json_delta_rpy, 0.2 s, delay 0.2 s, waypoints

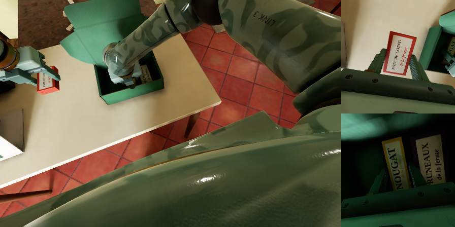R 546 -1 22, 36 -1 -93, -4 -100 0, 48. L 534 241 163, 22 -2 -97, -6 -100 1, 53. Base. Camera 128 -21 548, 36 -14 -92, -38 -93 0

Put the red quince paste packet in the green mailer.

{"right": {"position": {"x": 0.0, "y": -0.3, "z": 59.3}, "rotation": {"roll": 0.2, "pitch": -0.3, "yaw": 0.1}}, "left": {"position": {"x": -0.1, "y": -0.1, "z": 0.2}, "grip": 0.46}, "base": {"forward": 0.0, "left": -0.3, "turn_left": 0.0}}
